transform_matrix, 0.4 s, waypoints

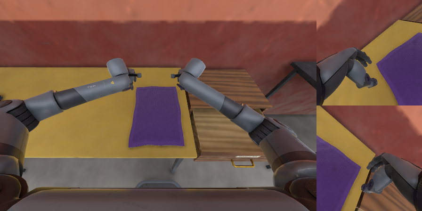R 668 -141 328, 5 -2 -100, 100 1 5, 51, tips 17 13 124, 27 80 125, 6 81 125, -16 81 121. L 666 157 332, 5 0 -100, -100 0 -5, 51, tips 17 -13 124, 27 -81 125, 6 -81 125, -16 -80 121. Base. Head 0 53. Camera 125 0 822, 61 0 -80, 0 -100 0
right matrix: -0.012 0.999 0.047 0.668 1.000 0.014 -0.022 -0.141 -0.023 0.047 -0.999 0.328; gripper: 0.051; thumb: 0.017 0.013 0.124; index: 0.027 0.080 0.125; middle: 0.006 0.081 0.125; ring: -0.016 0.081 0.121
left matrix: 0.001 -0.999 0.048 0.666 -1.000 -0.001 0.000 0.157 0.000 -0.048 -0.999 0.332; gripper: 0.051; thumb: 0.017 -0.013 0.124; index: 0.027 -0.081 0.125; middle: 0.006 -0.081 0.125; ring: -0.016 -0.080 0.121
base: 0.000 0.000 0.000
head: -0.001 0.920

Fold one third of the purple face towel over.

right matrix: -0.021 1.000 0.011 0.742 0.999 0.021 -0.024 -0.105 -0.024 0.010 -1.000 0.243; gripper: 0.050; index: 0.026 0.080 0.125; middle: 0.006 0.080 0.125; ring: -0.015 0.080 0.121
left matrix: 0.010 -1.000 0.011 0.739 -1.000 -0.010 -0.007 0.129 0.007 -0.011 -1.000 0.247; index: 0.026 -0.080 0.125; middle: 0.006 -0.080 0.125; ring: -0.016 -0.081 0.121
